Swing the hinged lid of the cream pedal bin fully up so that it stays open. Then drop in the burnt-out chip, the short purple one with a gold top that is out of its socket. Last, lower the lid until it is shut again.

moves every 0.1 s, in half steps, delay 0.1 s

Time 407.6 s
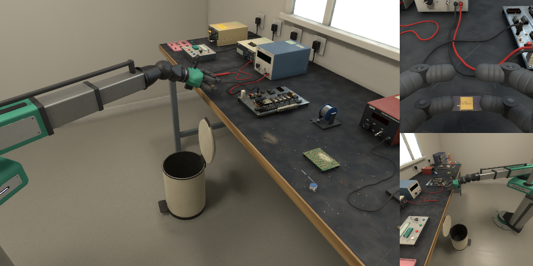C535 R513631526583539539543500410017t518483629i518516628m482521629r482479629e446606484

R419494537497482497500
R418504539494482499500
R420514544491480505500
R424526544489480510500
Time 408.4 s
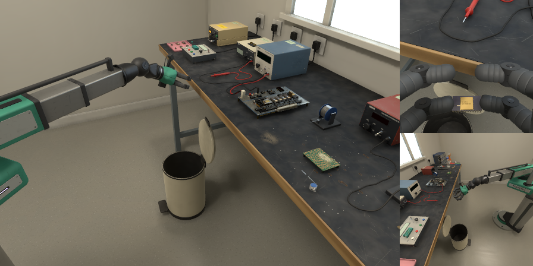C535 R480639546565553554566495425017t518483629i518516628m482521629r482479629e424606492

R458550542481486527500
R464548540479486526500
R467544538480486524500
R474536532482488520500
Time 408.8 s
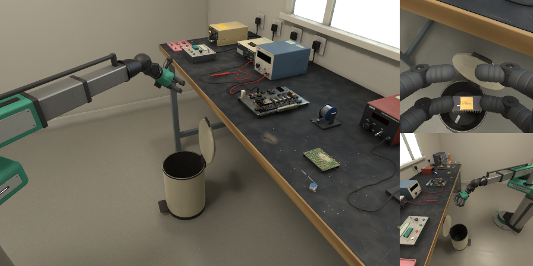C535 R471649554550569552573498432017t518483629i518516628m482521629r482479629e426606502

R480528528486488516500
R487520523489490510500
R491512515493494506500
R495506506497496503500
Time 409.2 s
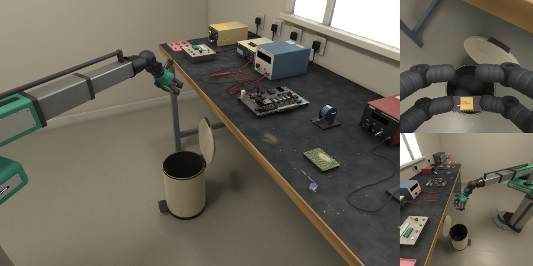C535 R466656560536581547579500439017t518483629i518516628m482521629r482479629e429606511

R499502502
hold
hold
hold
R500506500e500506500
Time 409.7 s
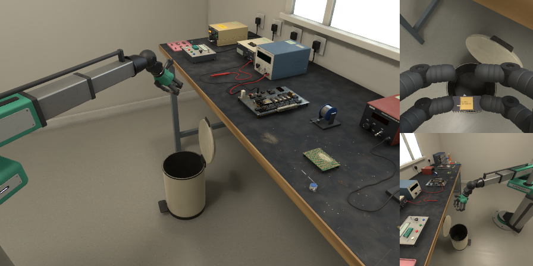C535 R466656561535582546580500440017t518483629i518516628m482521629r482479629e430606512

R500516500e500516500
R500526500e500524500
R500534500e500534500
R500542500e502540501
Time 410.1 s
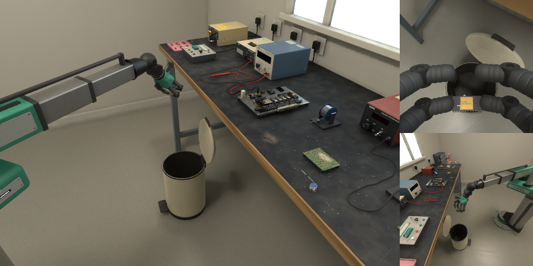C535 R466660561535581547580500440017t518483629i518516628m482521629r482479629e430609512

R500550500e503542503
R500558500e506544507
R500554500e505542504
R500552500e501542503
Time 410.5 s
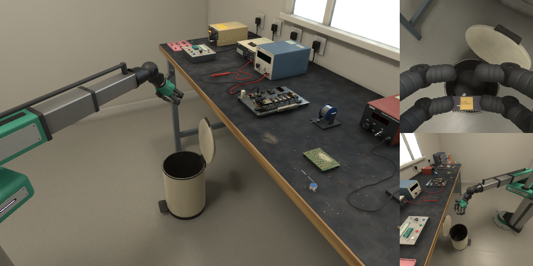C535 R466671561534583545580500440017t518483629i518516628m482521629r482479629e430619513

R500550500e500542500
R500552500e501542503
R500552500e501542503
R500552500e502542501
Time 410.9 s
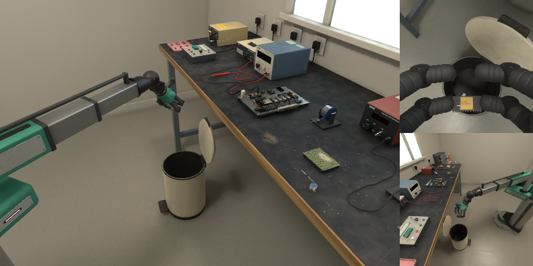C535 R466680561534583545580500440017t518483629i518516628m482521629r482479629e430629513

R500550500e500542500
R500550500e500542500
R500552500e501542503
R500550500e502542501
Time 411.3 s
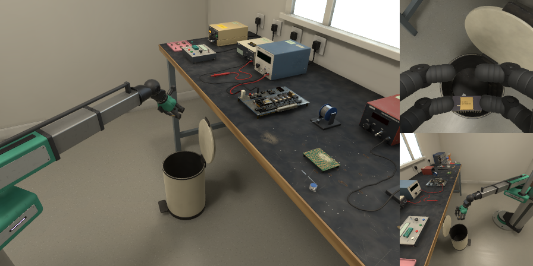C535 R466691561534582545580500440017t518483629i518516628m482521629r482479629e430639513

R500550500e502542501
R500550500e502542501
R500552500e501542503
R500552500e501542503
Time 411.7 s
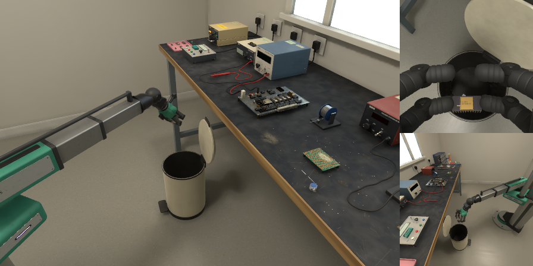C535 R466701561534582546580500440017t518483629i518516628m482521629r482479629e430649513

R500552500e501542503
R500548500e500542500
R500540500e496542494
R500528500e495532496
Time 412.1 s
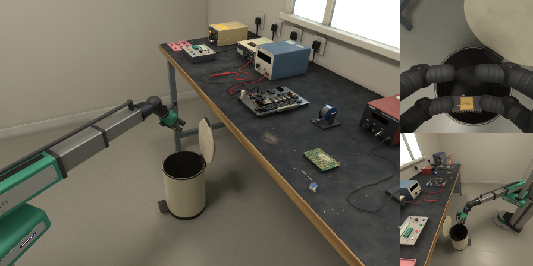C535 R466711561534582546580500440017t518483629i518516628m482521629r482479629e430659513

R500512500e498514499
hold
hold
R500502500
R500508500
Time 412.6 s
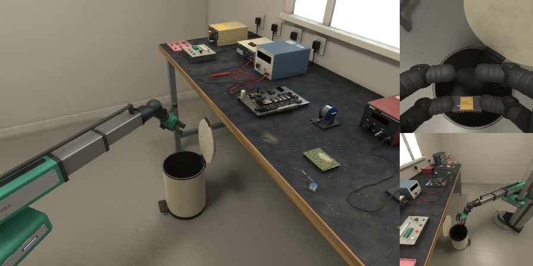C535 R466713561535581547580500440017t518483629i518516628m482521629r482479629e430663512

R500516500e500516500
R500526500e500526500
R500536500e500536500
R500546500e501540503
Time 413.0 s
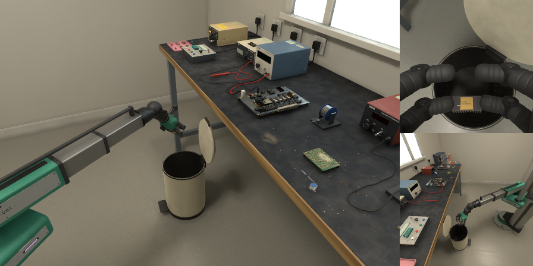C535 R466716561535581547580500440017t518483629i518516628m482521629r482479629e430667512

R500552500e505544504
R500558500e506544507
R500552500e503542503
R500552500e502542501
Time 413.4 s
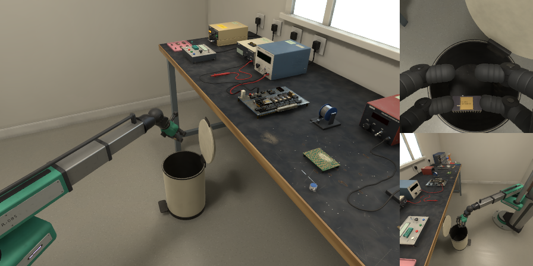C535 R466726561534582546580500440017t518483629i518516628m482521629r482479629e430676513

R500550500e500542500
R500554500e501542503
R500552500e501542503
R500552500e500542500
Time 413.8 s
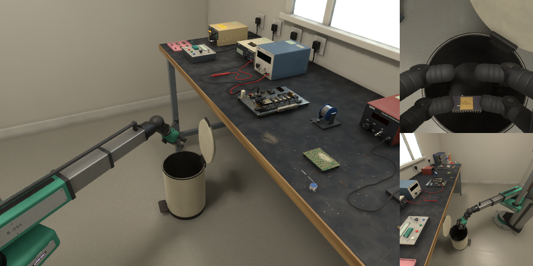C535 R466737561534583545580500440017t518483629i518516628m482521629r482479629e430686513

R500550500e500542500
R500550500e500542500
R500552500e502542501
R500550500e500542500
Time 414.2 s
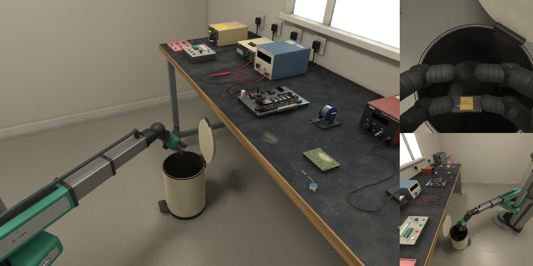C535 R466746561534582545580500440017t518483629i518516628m482521629r482479629e430696513

R500550500e500542500
R500550500e500542500
R500550500e502542501
R500552500e502542501
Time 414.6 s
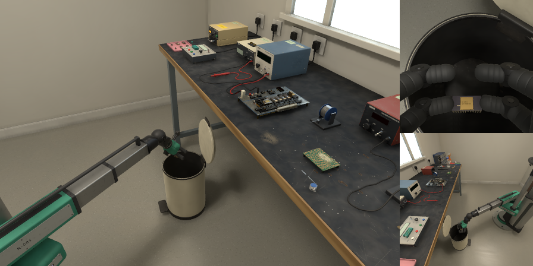C535 R466757561534582545580500440017t518483629i518516628m482521629r482479629e430706513

R500550500e500542500
R500546500e498542499
R500536500e495540496
R500524500e497528497
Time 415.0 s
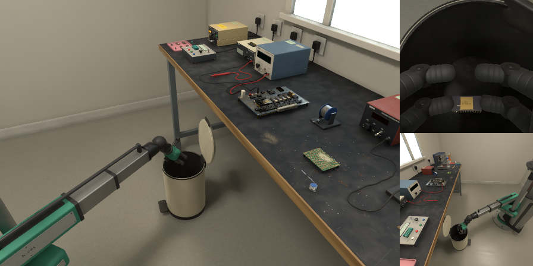C535 R466767561534582546580500440017t518483629i518516628m482521629r482479629e430716513

R500510500e498512499
hold
hold
R500500500
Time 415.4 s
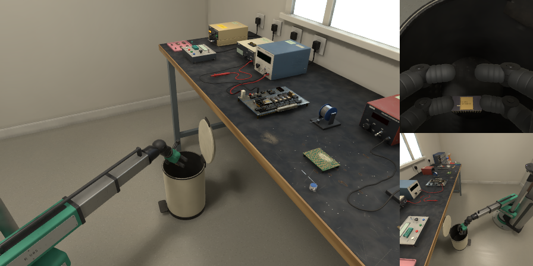C535 R466770561535581547580500440017t518483629i518516628m482521629r482479629e430720512

Rt500495502i500505503m500500501r500500501
Rt500488505i500514507m500509505r500491505
Rt500484506i500519508m500514506r500486506
Rt500487504i500515505m500513505r500487505
Rm500508502
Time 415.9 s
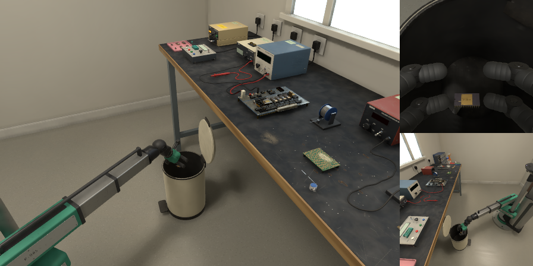C535 R466770561535581547580500440040t518472633i518527634m482528634r482472634e430720512

hold
hold
Ri500501500
Ri500500499m500499499r500501499
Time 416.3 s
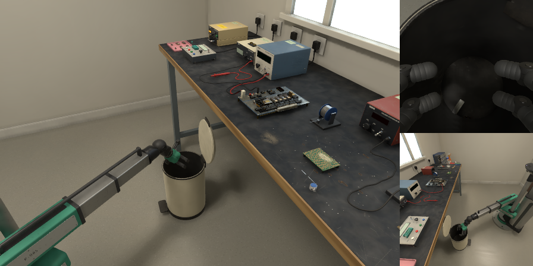C535 R466770561535581547580500440054t518465635i518535636m482536636r482464636e430720512

R504496500503498499500t500504496i500496495m500495495r500505495
R512490499507496494500t500503498i500496499m500496499r500504499
R520482496510492489500t500501498i500497496m500497496r500503496
R526474497514488484500t500500501i500499500m500499500r500501500
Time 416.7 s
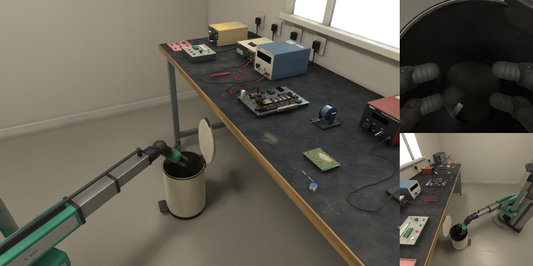C535 R467768561536579550582500442048t518468633i518532633m482532633r482468633e430720511

R529466496517484482500t500502501i500496498m500496498r500504498
R526458497521480479500t500502499i500501500m500502500r500498500
R523454498522478477500t500501499i500498498m500498498r500502498
R522452495522480477500t500500498i500501499m500501499r500499499
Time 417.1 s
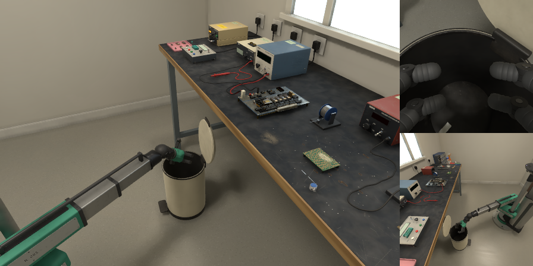C535 R473760561539565565588494453045t518469633i518530632m482531632r482470632e433720502

R518450495523480478500
R515446496523480478500
R516446494523480478500t500500499
R515444491523482478500
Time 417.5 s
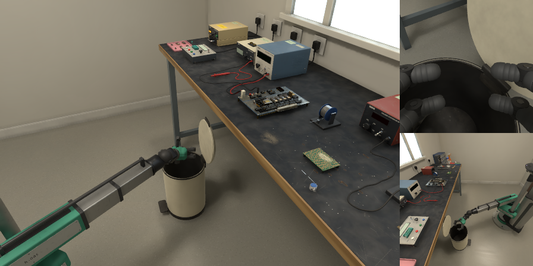C535 R477748560537546580593486465046t518469631i518531631m482531631r482469631e437720493

R514444489523482478500
R513444491523484480500
R517444488524486480500
R517440486524484480500
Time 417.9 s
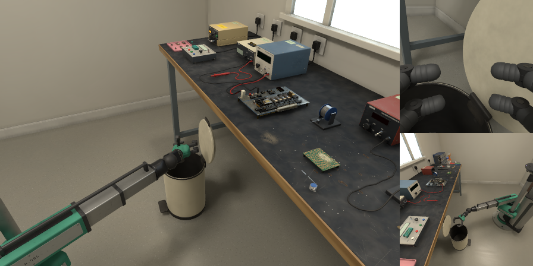C535 R480737558533528590594477473046t518469630i518531631m482531631r482469631e442720485

R520438485527484479500
R526434481529486480500
R533430480530486483500
R542430482533486486500
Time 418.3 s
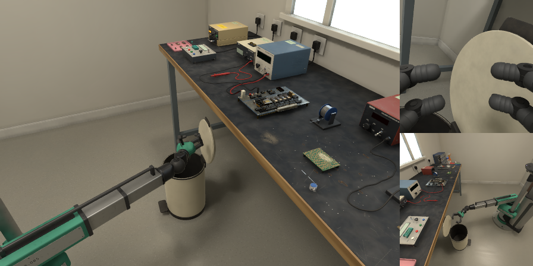C535 R485723555525506597592468478046t518469630i518531631m482531631r482469631e451720479

R552432487533484491500
R562436494531480499500
R565448508527478508500
R559464521520476518500
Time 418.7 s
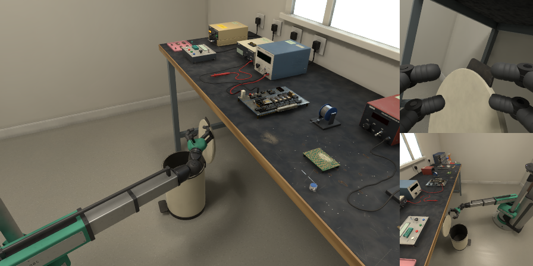C535 R497707552511479597594469483046t518469630i518531631m482531631r482469631e468720477

R546480528511474523500
R531490532504474524500
R520498533502474525500
R514502533497474525500
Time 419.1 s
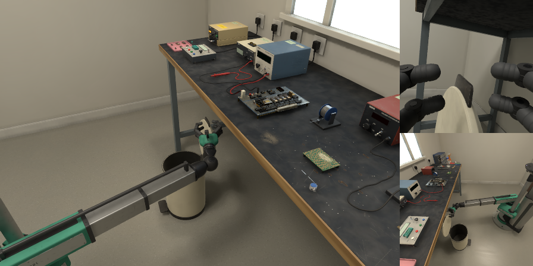C535 R506703558496472596599487500046t518469630i518531631m482531631r482469631e487720484

R508506530495476524500
R501506527494478522500
R497506521495482515500
R499504513496488509500
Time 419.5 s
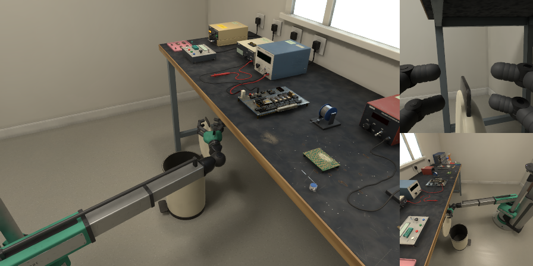C535 R507704565484474595598504518046t518469630i518531631m482531631r482469631e496720491

R499502506497494505500
hold
hold
R496500498
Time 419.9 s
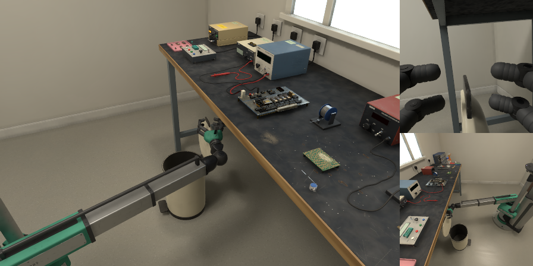C535 R507704566480475595597508522046t518469630i518531631m482531631r482469631e498720493

R484500497502502496500
R469498495503502488500
R452500489505502480500
R438502482505504476500
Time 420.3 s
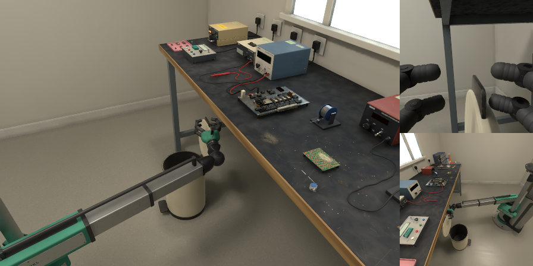C535 R503704565480474595598504521046t518469630i518531631m482531631r482469631e495720492

R426506479504504469500
R423512480503506466500
R425516481501506465500
R427520482499506464500
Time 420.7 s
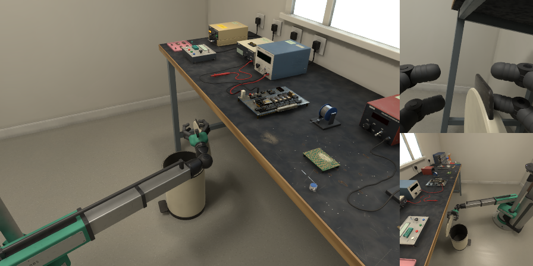C535 R486706560478478595596478517046t518469630i518531631m482531631r482469631e481720487

R432524484496504465500
R436526486494504464500
R440530487494504464500
R441532488492504465500
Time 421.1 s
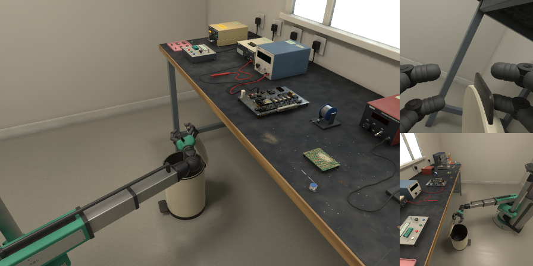C535 R471712557477486596587452514046t518469630i518531631m482531631r482469631e467720482

R445534490492504465500
R449536492490504465500
R452538493489502466500
R454538494489500466500
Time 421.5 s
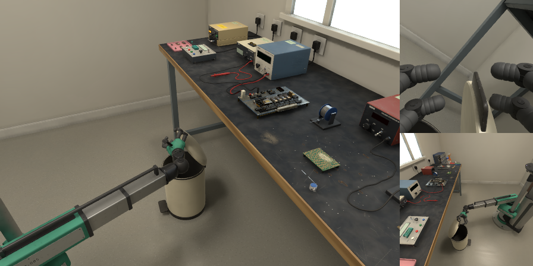C535 R459719555478499598571432516046t518469630i518531631m482531631r482469631e455720479

R456540495487500465500
R460542497486500467500
R462542496486500467500
R466544497485498466500
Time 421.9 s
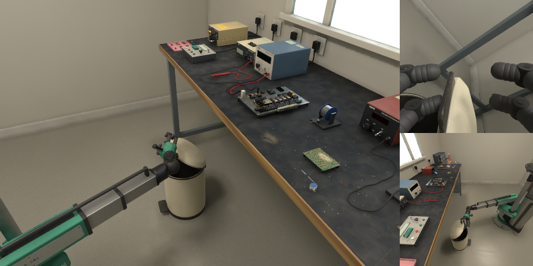C535 R450727554479512597554419522046t518469630i518531631m482531631r482469631e444720477

R468546498484496468500
R470546499483496470500
R471546500483496470500
R473546501481494469500
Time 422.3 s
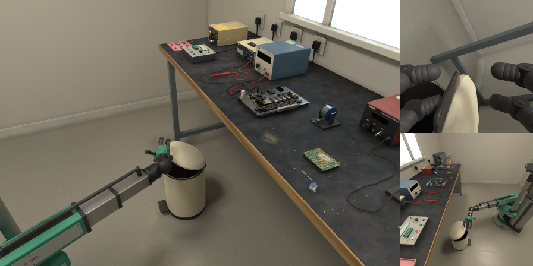C535 R442739553483531594530411535046t518469630i518531631m482531631r482469631e436720478

R478548501480492471500
R480548500478492472500
R479548502478492472500r500501499
R481546502478490472500
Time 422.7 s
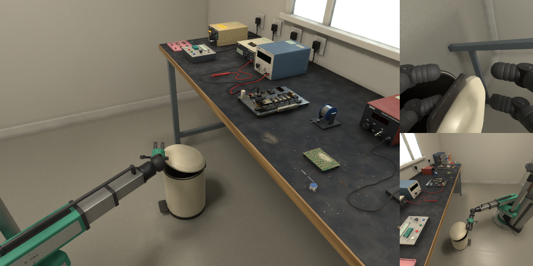C535 R438748553486546588510412547046t518469630i518531631m482531631r482469631e429720481

R486546502476490476500
R487546500475490477500
R488546501473488477500
R488544501473486478500
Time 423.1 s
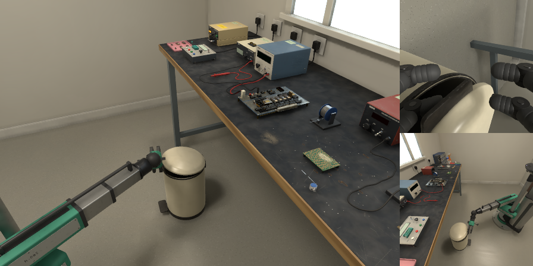C535 R434760553491565575487424564046t518469630i518531631m482531631r482469630e424720487

R488544501472486480500r500501500
R491540500471488482500
R493536501471488487500
R496532500474490490500
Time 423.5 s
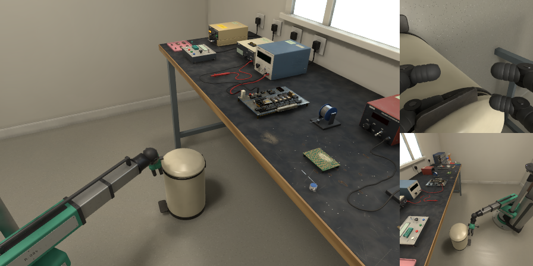C535 R432769553494579561471440575046t518469630i518531631m482531631r482469630e420720496

R496526500477492492500
R496520500481496493500
R490514498486498498500
R482510492489500499500
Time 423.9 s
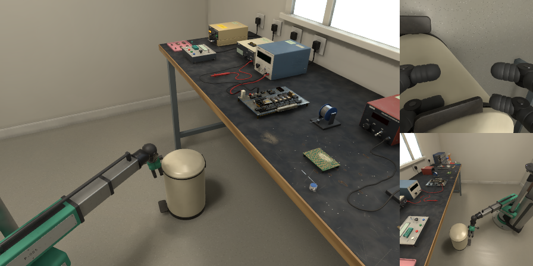C535 R431775553497589546463456582046t518469630i518531631m482531631r482469630e419720504

R475504486
R475500486
R486500491
R496500498
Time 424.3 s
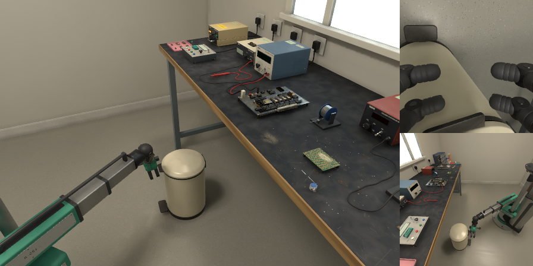C535 R426776550497591542463460584046t518469630i518531631m482531631r482469630e414720503

hold
hold
R494498489502498501500t500498502i500504503m500503503r500496503
R487496476504498500500t500495508i500512514m500512514r500488514
R480494462509500500500t500485515i500516515m500515515r500484515
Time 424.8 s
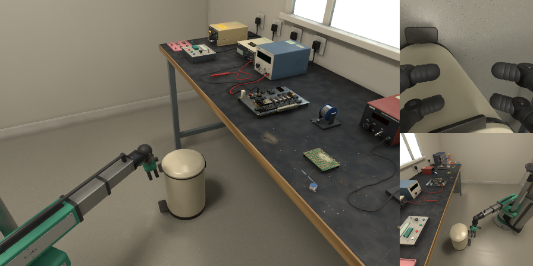C535 R425776548496590543462459583049t518468632i518533633m482533633r482467633e414720502

R479490451511500501500t500487513i500512511m500512511r500488511
R481484441514500502500m500505504
R484478435519500502500
R489476433522500501500
